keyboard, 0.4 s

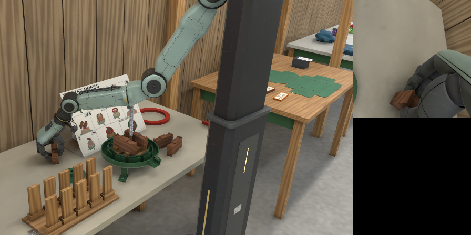R -454 887 1496, 12 95 29, -93 21 -30, 22, tips 20 34 149, 31 76 150, 8 75 150, -13 48 78. Base. Camera 930, 3 41 91, 100 -8 0

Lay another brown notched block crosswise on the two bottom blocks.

> d1 r7 x16 thumb 1 7 -4 index -1 -4 -2 middle -1 -5 -3 ring 0 0 -4
